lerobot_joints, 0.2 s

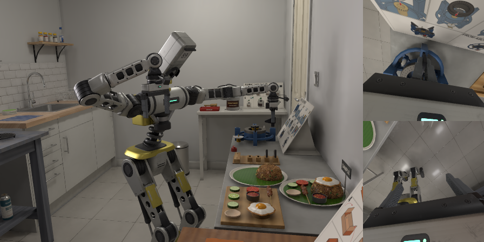R joints 142 69 -105 119 -57 111 -126, 300 -290 325, 0 0 -100, 0 -100 0, 110. L joints 66 82 -57 56 82 -96 2, 353 665 134, 0 1 -100, 49 -87 0, 7. Torso joints 374. Base. Camera 1213 -1162 534, -65 73 -19, 75 66 -4
{"right_j1.pos": 142.1, "right_j2.pos": 69.4, "right_j3.pos": -104.6, "right_j4.pos": 119.2, "right_j5.pos": -56.5, "right_j6.pos": 110.6, "right_j7.pos": -126.3, "right_grip.pos": 100, "left_j1.pos": 66.3, "left_j2.pos": 82.2, "left_j3.pos": -57.0, "left_j4.pos": 56.3, "left_j5.pos": 81.8, "left_j6.pos": -95.8, "left_j7.pos": 2.2, "left_grip.pos": 7, "t1.pos": 374.1, "forward.pos": 0.0, "left.pos": 0.0, "turn_left.pos": 0.0}

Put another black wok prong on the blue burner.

{"right_j1.pos": 142.1, "right_j2.pos": 69.5, "right_j3.pos": -104.6, "right_j4.pos": 119.3, "right_j5.pos": -56.5, "right_j6.pos": 110.6, "right_j7.pos": -126.3, "right_grip.pos": 100, "left_j1.pos": 66.2, "left_j2.pos": 82.2, "left_j3.pos": -57.0, "left_j4.pos": 56.5, "left_j5.pos": 81.9, "left_j6.pos": -95.7, "left_j7.pos": 2.2, "left_grip.pos": 0, "t1.pos": 374.1, "forward.pos": 0.0, "left.pos": 0.0, "turn_left.pos": 0.0}
